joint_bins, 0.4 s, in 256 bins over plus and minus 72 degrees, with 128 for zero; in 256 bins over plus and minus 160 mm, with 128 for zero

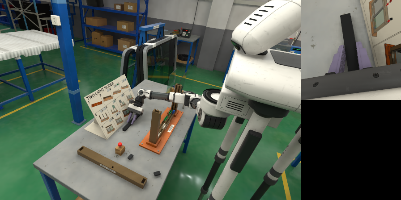R joints 70 70 -94 76 -63 79 -91, 742 -133 18, -1 71 -71, 100 1 0, 24. Torso joints 688. Base. Camera 249 678 804, 34 -78 -53, -89 -45 9

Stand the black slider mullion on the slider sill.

134 140 128 151 124 120 154 0 128 128 128 128
